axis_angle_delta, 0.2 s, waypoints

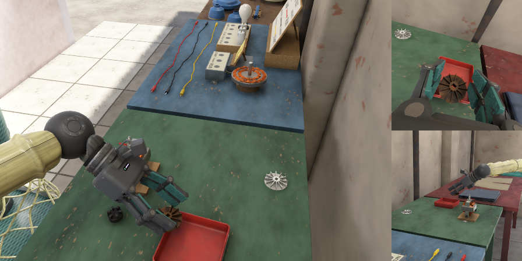R 848 -96 893, 80 2 -60, 3 -100 0, 57. Camera 1027 -427 1389, -27 73 -63, 94 35 0

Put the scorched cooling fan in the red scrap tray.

position: 3.2 0.1 -2.0; rotation: -0.20 -0.23 0.95 0.6; gripper: 5.4
